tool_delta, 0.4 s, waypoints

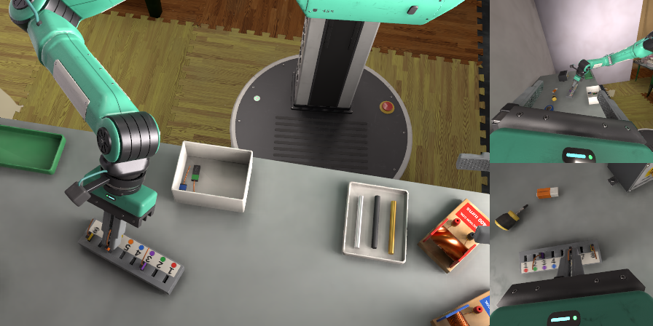R -222 856 268, -25 83 -50, -88 1 47, 4. L 281 580 236, -99 7 11, 13 36 93, 110. Camera 903, 0 90 43, 100 0 0

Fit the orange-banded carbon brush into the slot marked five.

R508482488500500500496 L500500500500500500500
